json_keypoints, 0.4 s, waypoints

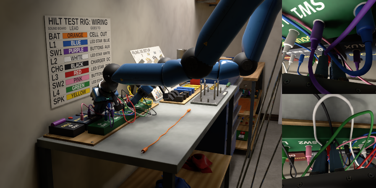R 615 -49 909, 63 22 -75, -34 94 -1, 10. L 704 73 907, 55 -38 -75, 57 82 0, 11. Base. Camera 43 1092 1236, 41 -89 -22, -91 -42 -1
{"right": {"points": [539.8, -75.4, 998.9, 620.4, -63.1, 909.6, 610.1, -34.5, 909.4]}, "left": {"points": [638.0, 118.7, 997.0, 712.5, 86.0, 907.5, 694.8, 60.5, 907.4]}, "base": [0.0, 0.0, 0.000]}

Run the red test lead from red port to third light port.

{"right": {"points": [540.3, -75.1, 997.9, 622.9, -69.3, 908.1, 607.4, -26.5, 908.2]}, "left": {"points": [638.2, 119.1, 995.6, 716.8, 92.2, 906.0, 690.6, 54.5, 906.1]}, "base": [0.2, 0.0, 0.000]}
